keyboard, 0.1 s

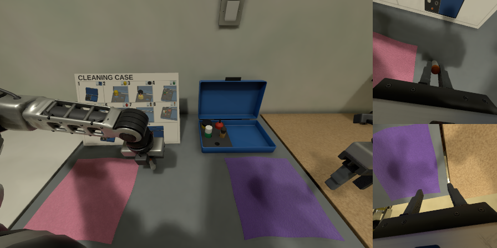R 386 308 162, 0 100 0, 100 0 1, 60. L -123 387 286, -1 97 26, 100 1 2, 17. Base. Head 20 38. Camera 1215, 0 62 79, 100 0 0

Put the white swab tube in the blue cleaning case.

L> r3 x9
